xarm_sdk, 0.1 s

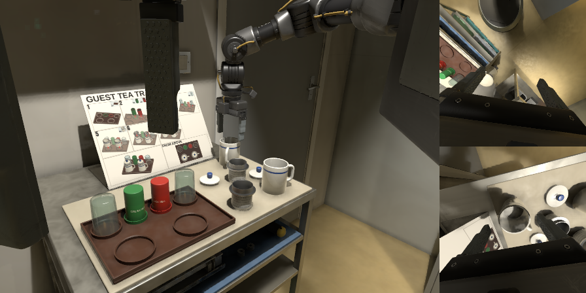R 474 -575 125, 0 0 -100, -81 58 0, 98. L 372 240 388, 0 0 -100, 0 100 0, 110. Base. Camera 286 361 442, 22 -91 -36, -97 -24 2
right.set_servo_cartesian([474.0, -575.5, 125.4, 179.8, -0.1, -125.6])
right.set_gripper_position(757)
left.set_servo_cartesian([372.0, 240.1, 388.3, -179.9, 0.0, -180.0])
left.set_gripper_position(850)
base.move(0.0, 0.0, 0.0)

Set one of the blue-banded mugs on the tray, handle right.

right.set_servo_cartesian([474.2, -574.5, 121.3, 179.9, -0.1, -125.6])
left.set_servo_cartesian([371.9, 239.8, 388.5, -179.9, 0.0, -180.0])
